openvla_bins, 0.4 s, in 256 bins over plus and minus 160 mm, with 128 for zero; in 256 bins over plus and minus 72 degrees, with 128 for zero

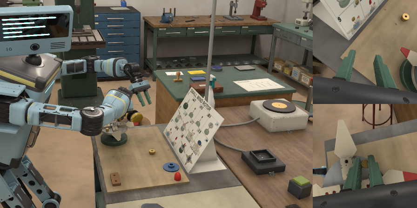R -191 66 1925, -17 51 84, 97 -8 24, 13. L -55 -5 2005, 39 91 -14, -76 23 -61, 35. Base. Camera 933, 3 -92 -38

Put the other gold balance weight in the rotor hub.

128 132 129 128 128 128 1 128 128 128 128 128 128 81 128 128 128
